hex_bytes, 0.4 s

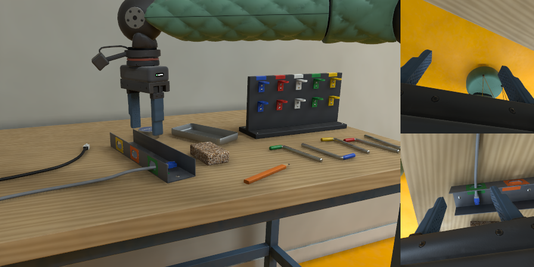R -111 172 716, 1 100 -1, -65 1 76, 73. L -444 88 360, 0 100 0, 85 0 53, 110. Camera 289, 0 26 97, 100 0 0

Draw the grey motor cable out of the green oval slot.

89592C92F7E880CA6E561800800800800800800000
